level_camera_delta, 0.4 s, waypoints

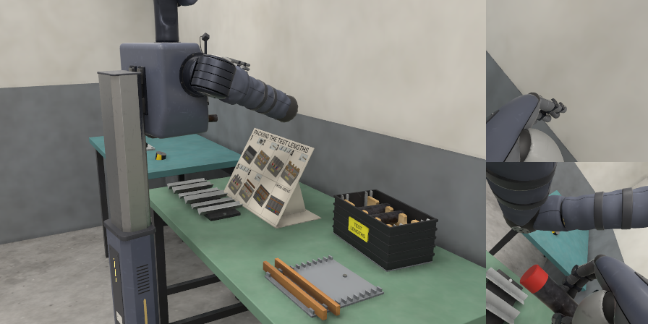R -171 305 1798, 10 96 25, -45 -18 87, 24, tips 16 27 124, 23 66 126, 7 66 126, -10 43 56, -22 42 51. L 6 128 1994, 96 24 -16, -17 1 -99, 96, tips 15 12 123, 21 -106 124, 4 -106 125, -13 -107 122, -28 -104 102. Base. Camera 637, 0 26 97, 100 1 0

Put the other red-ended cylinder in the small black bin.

R638480433496502499485t501531488i498484495m499485493r500500500l500500500 L501499499500500500500
